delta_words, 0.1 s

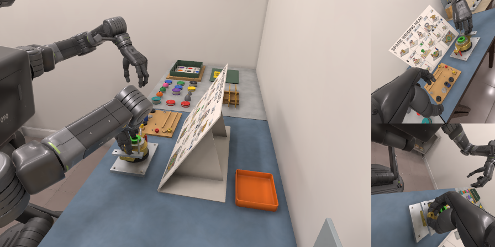R -159 451 624, 10 99 9, -53 -2 85, 10, tips 15 34 124, 24 60 125, 5 59 125, -10 41 57, -21 41 52. L -192 371 976, 0 100 0, -82 0 57, 61, tips 15 -9 124, 24 -85 126, 6 -85 125, -10 -40 66, -21 -40 59. Base. Camera 533, 2 50 87, 100 -3 0

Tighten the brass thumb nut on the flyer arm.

R right 0 cw 9 close 10t503518494i498492497m500492497r499501499l500501498 L right 0t500500500i500500500m500500500r500500499l499500499 B500500500
